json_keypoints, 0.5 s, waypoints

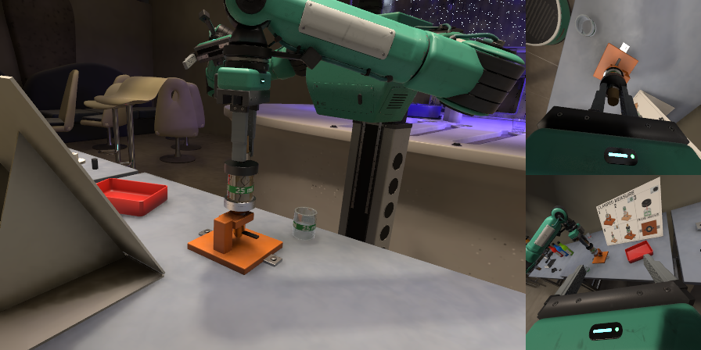R 537 -166 324, 69 63 -36, 57 -77 -28, 110. L 713 264 169, 0 0 -100, 82 58 0, 25. Camera 1006 665 275, -62 -74 -28, -78 63 6
{"right": {"points": [454.9, -241.7, 366.7, 500.5, -115.5, 342.0, 574.3, -216.2, 305.7]}, "left": {"points": [712.8, 264.9, 288.6, 731.1, 277.5, 168.5, 694.0, 251.2, 168.7]}}

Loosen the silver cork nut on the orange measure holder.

{"right": {"points": [454.5, -240.7, 367.0, 500.2, -114.5, 342.2, 574.0, -215.2, 306.1]}, "left": {"points": [712.7, 265.9, 288.0, 733.2, 279.0, 167.7, 689.5, 251.6, 168.3]}}
